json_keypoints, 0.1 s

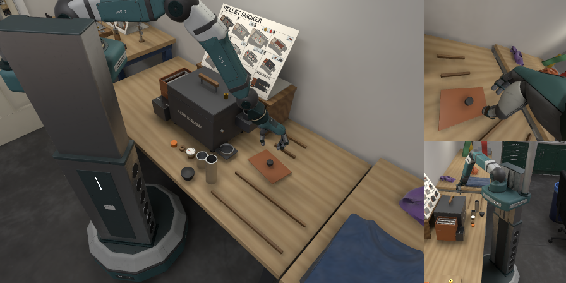R 14 -657 897, 0 1 -100, -10 -100 -1, 44, tips 15 18 125, 21 77 126, 4 76 125. Base. Camera -762 -508 1658, 71 7 -70, 11 -99 1
{"arm": {"points": [14.0, -658.1, 1016.5, 17.6, -625.2, 896.9, 11.4, -688.7, 896.2], "thumb": [15.4, 17.7, 124.7], "index": [21.1, 76.9, 125.8], "middle": [4.0, 76.1, 125.2]}, "base": [0.0, 0.0, 0.000]}

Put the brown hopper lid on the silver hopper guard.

{"arm": {"points": [28.0, -667.1, 973.8, 30.9, -635.1, 853.9, 26.4, -698.7, 853.7], "thumb": [15.5, 17.6, 124.5], "index": [21.1, 77.5, 125.8], "middle": [4.0, 76.3, 125.3]}, "base": [0.2, 0.0, 0.000]}
